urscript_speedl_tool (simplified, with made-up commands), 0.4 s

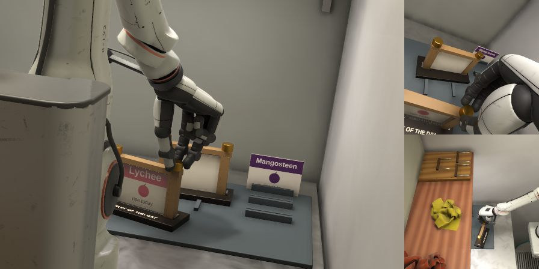R -1 414 1274, 2 100 4, 63 -4 78, 16, tips 21 47 176, 34 84 178, 8 84 178, -14 60 80, -31 59 72. Base. Camera 563, 3 27 96, 99 -12 0

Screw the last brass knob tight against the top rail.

speedl(in_tool([0.002, 0.001, 0.000, -0.01, -0.05, 1.15]), a=5)
rq_move(253)
set_thumb([0.000, 0.000, 0.000])
set_index([0.000, 0.000, 0.000])
set_middle([0.000, 0.000, 0.000])
set_ring([0.000, 0.000, 0.000])
set_little([0.000, 0.000, 0.000])
set_base([0.000, 0.000, 0.000])
